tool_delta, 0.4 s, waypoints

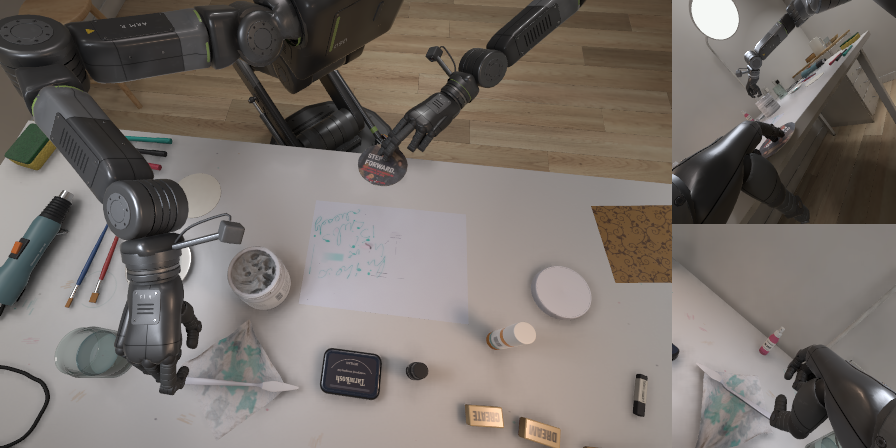R -227 517 24, 1 94 -35, 0 -35 -94, 13, tips 17 27 107, 17 67 108, 6 44 74, -10 40 66, -21 39 59. L 118 648 466, -38 87 -32, 67 50 55, 96, tips 15 12 123, 24 -107 124, 6 -108 125, -10 -40 66, -22 -39 60. Camera 1381, -4 91 40, 100 4 0

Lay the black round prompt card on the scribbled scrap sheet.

R500500500500499501501t500500500i500500500m500500500r500500500l500501500 L503497491499500500483t500487501i500518502m500514500r500499501l500500500
